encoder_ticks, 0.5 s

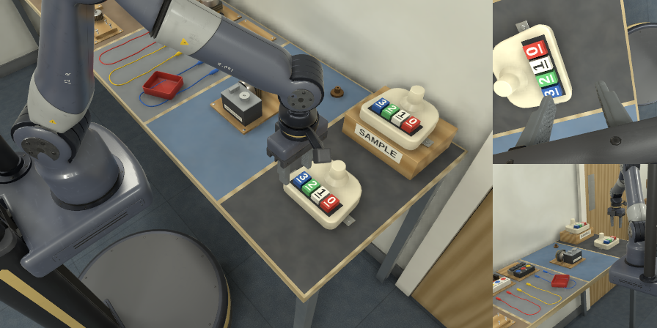R joints 44 36 86 0 58 46, 389 -323 164, 0 0 -100, -100 1 0, 50. Torso joints 545. Base. Camera 40 -649 790, 36 51 -78, 77 -64 -6
2554,2461,3024,2048,2706,2569,50,545,0,0,2048

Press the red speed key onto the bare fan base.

done
